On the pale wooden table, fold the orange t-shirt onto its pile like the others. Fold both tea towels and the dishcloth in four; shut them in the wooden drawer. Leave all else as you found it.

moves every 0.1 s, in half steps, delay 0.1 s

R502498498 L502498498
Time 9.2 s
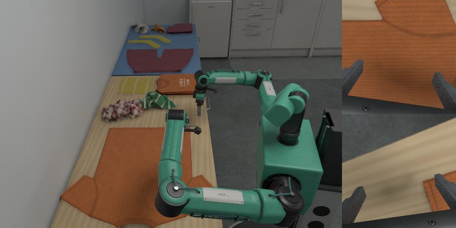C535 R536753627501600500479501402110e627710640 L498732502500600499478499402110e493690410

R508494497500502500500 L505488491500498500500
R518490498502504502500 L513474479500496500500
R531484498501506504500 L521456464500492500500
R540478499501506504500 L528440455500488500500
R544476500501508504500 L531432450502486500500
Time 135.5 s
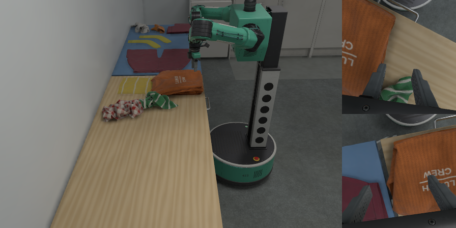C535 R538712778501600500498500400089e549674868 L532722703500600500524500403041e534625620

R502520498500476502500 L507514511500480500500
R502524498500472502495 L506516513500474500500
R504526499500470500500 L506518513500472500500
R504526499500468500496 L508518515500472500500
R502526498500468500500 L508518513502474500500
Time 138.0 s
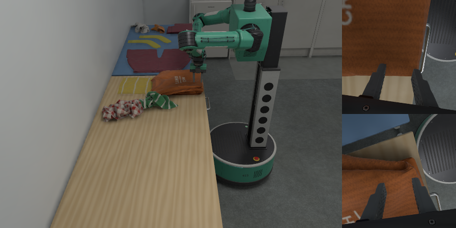C535 R541754776500600500599500486042e554690867 L540755719500600500599500489041e518648644

R506530499500484500500 L508528501500488502500e495522509
R506514499500492500500 L504512501
L502504500502498500497
L502500498
L502498498500500500500
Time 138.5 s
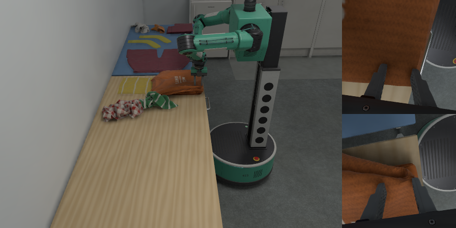C535 R542760777500600500600500497042e556693867 L541760720499600500600501497038e516654646

hold
hold
hold
L502498498500500500503
hold
hold
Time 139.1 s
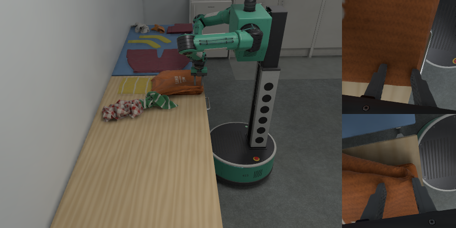C535 R542760776500600500600500497042e556693867 L541760720499600500600501497041e516654646

L502500498500500500497
hold
R500500498 L500502498
R494514487500498502500 L494512487
R487524476 L489524478
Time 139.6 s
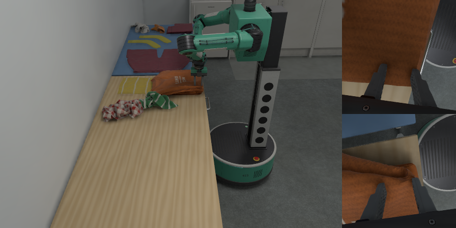C535 R542760776500600500600500497042e556693867 L541761719500600500600500497038e516654646

R488518480500500500497 L492518481
R495506491500500500496 L499506492502500500500
L502500498502500500503
R504498501500500500503
hold
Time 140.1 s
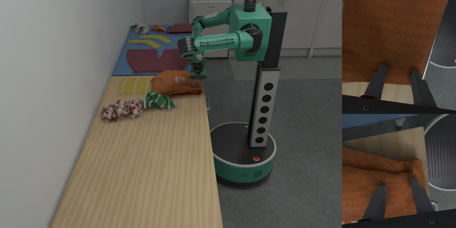C535 R540764773500600500600500498038e553695864 L539764716500600500600500497041e517656643

L502498500500500500497
hold
hold
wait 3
L500500498500500500503
hold
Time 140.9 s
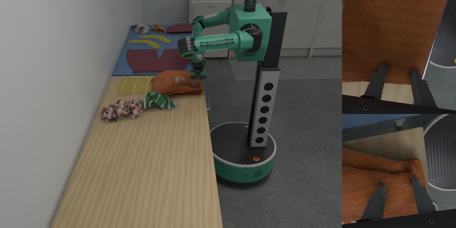C535 R540764773500600500600500498041e553695864 L539764717500600500600500497038e517656643

L500498500500500500497
hold
hold
L502500498
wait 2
L502498498500500500503
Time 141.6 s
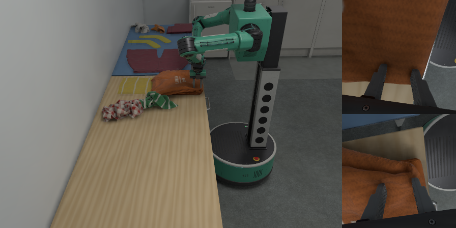C535 R540764773500600500600500498041e553695864 L539764717500600500600500497038e517656643

hold
hold
R502502498 L502502500500500500497
R502510498 L502512500
R502518498 L502520500
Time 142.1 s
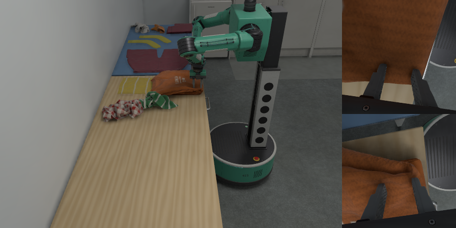C535 R540764773500600500600500498041e553695864 L539764717500600500600500497038e517656643

R502520498 L500520498
R500516498 L500516498
R500506500
R502498500 L502502498
R502498500 L502500498500500500503
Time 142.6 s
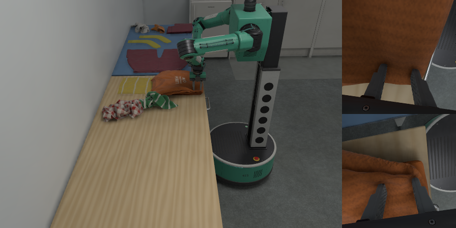C535 R540768773500600500600500498041e554697863 L539768717500600500600500497038e517660644

R502502498
R502504498 L502502498500498500497
hold
hold
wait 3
R500502500 L502502500500500500503
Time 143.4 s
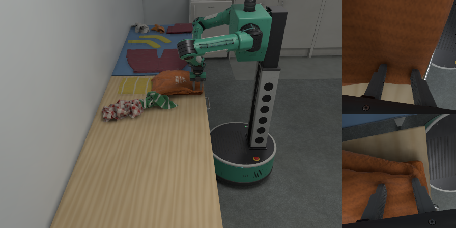C535 R540768773500600500600500498041e554698863 L539768717500600500600500498038e517660643

hold
L500502498500500500497
R502502498 L500502498
hold
L502502500
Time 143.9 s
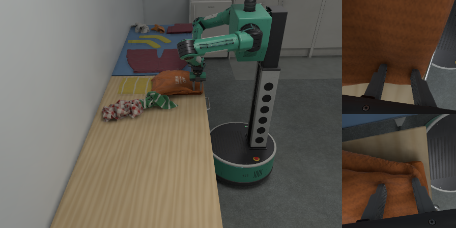C535 R540769773500600500600500498041e554698863 L539769717500600500600500497038e517660643

R502500500
hold
L502500498500500500503
hold
L502500498500500500497
hold
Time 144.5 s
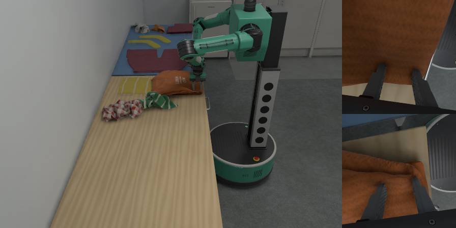C535 R540769773500600500600500498041e554698863 L539769717500600500600500497041e517661644

hold
hold
L502502498
R502502498
L500502498500500500503
R502502500 L500502500
